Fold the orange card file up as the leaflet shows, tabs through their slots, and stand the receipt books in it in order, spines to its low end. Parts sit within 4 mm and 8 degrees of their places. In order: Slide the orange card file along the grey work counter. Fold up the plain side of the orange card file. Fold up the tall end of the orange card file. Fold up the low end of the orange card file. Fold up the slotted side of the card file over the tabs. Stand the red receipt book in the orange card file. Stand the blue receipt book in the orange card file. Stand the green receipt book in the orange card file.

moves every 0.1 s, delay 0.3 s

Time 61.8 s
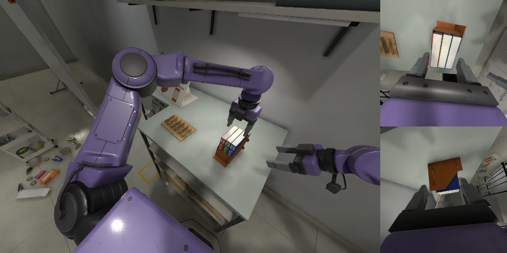C547 R579608312451571551427500431080e626565203 L551600340501600500569499427067e469535325

L458485527e466501505
L468490520e474503505
L482495512
hold
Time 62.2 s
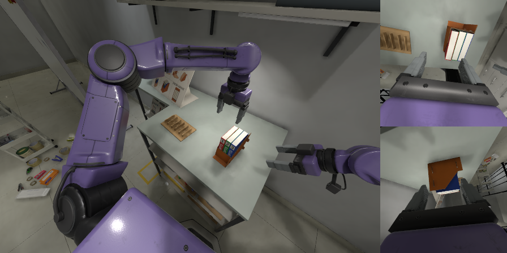C547 R579608312451571551427500431080e626565202 L539589349502600500569499427080e459531325

hold
hold
hold
hold
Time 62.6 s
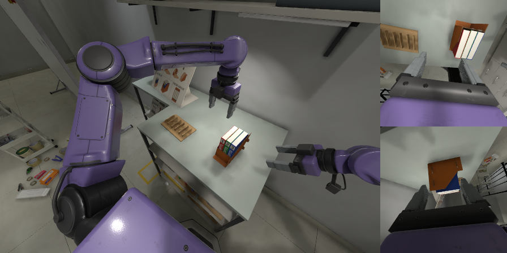C547 R579608312451571551427500431080e626565202 L532587353501600500568499427080e452532326

hold
hold
hold
hold
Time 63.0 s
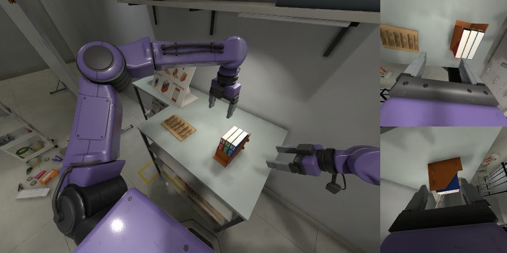C547 R579608312451571551427500431080e626565202 L532587353501600500569499427080e452532326

hold
hold
hold
hold
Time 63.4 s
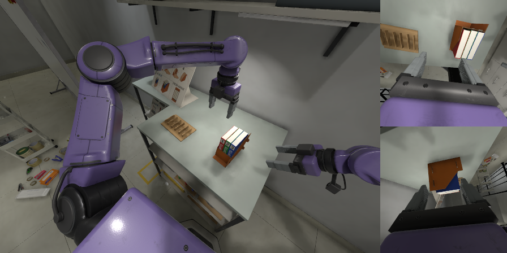C547 R579608312451571551427500431080e626565203 L532587353501600500569499427080e452532326

done
